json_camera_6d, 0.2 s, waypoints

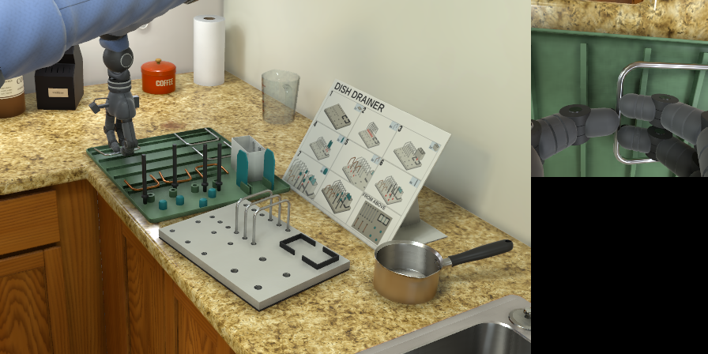R -384 -68 1994, -3 90 43, -53 -38 76, 0, tips 0 -12 159, 15 9 160, -15 9 160. Base. Camera 839, 4 -90 -43
{"arm": {"position": [-0.384, -0.068, 1.994], "rotation": [-0.850, 0.201, -0.487, -0.525, -0.384, 0.760], "gripper": 0.000, "thumb": [0.000, -0.012, 0.159], "index": [0.015, 0.009, 0.160], "middle": [-0.015, 0.009, 0.160]}, "base": [0.000, 0.000, 0.000]}

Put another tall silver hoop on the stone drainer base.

{"arm": {"position": [-0.383, -0.098, 1.979], "rotation": [-0.850, 0.199, -0.488, -0.525, -0.381, 0.761], "gripper": 0.000, "thumb": [0.000, -0.009, 0.157], "index": [0.015, 0.006, 0.159], "middle": [-0.015, 0.006, 0.159]}, "base": [0.000, 0.000, 0.000]}
